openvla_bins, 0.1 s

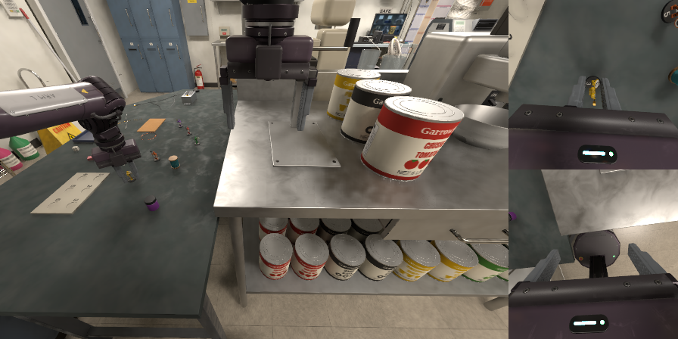R 20 -84 321, 0 78 63, 100 3 -4, 110. L -413 25 617, -1 78 63, 84 -33 42, 24. Base. Camera 440, 0 -77 -63

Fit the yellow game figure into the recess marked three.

128 128 128 128 128 128 255 125 123 122 128 127 127 50 128 128 128
